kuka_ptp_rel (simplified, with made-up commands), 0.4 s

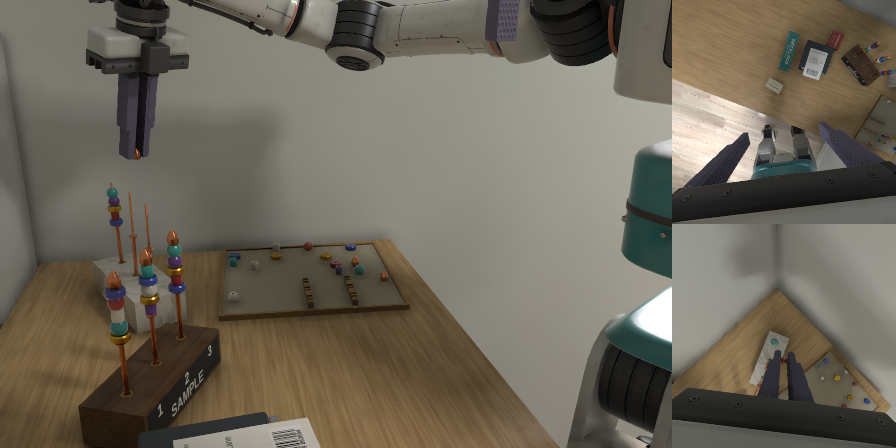R joints 43 80 -18 68 -120 103 -121, 378 -720 221, 5 -24 -97, -99 -14 -1, 12. L joints 130 2 -92 77 -50 98 -103, 369 -51 403, 0 0 -100, 0 -100 0, 128. Torso joints 382. Base. Camera 770 158 416, -63 -71 -32, -75 66 0

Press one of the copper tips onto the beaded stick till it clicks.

R: PTP_REL {A1 13.42, A2 -8.37, A3 -4.82, A4 -13.50, A5 -11.53, A6 -0.20, A7 -4.61}
R: GRIP(0.2)
L: PTP_REL {A1 0.01, A2 -0.09, A3 0.00, A4 -0.07, A5 0.00, A6 0.01, A7 0.02}
